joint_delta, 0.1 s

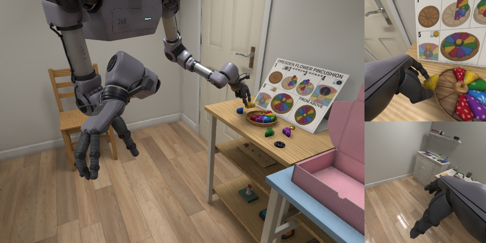R joints -11 -8 130 -51 -93 81, 340 -371 255, 34 -12 -93, -6 -99 10, 96, tips 15 -12 123, 26 105 124, 5 106 125, -16 106 122, -40 102 103. L joints -26 33 102 -9 -68 125, 321 539 75, 38 -3 -93, 11 -99 8, 15, tips 15 -25 124, 22 -66 125, 5 -45 63, -12 -42 56, -28 -40 51. Torso joints 741. Base. Camera 706 -634 566, -51 73 -45, 83 56 -1

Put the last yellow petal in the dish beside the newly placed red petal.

R500501500501499500500 L541444494470512411485t502489497i499510497m500500500r500500500l500500500 B500500500
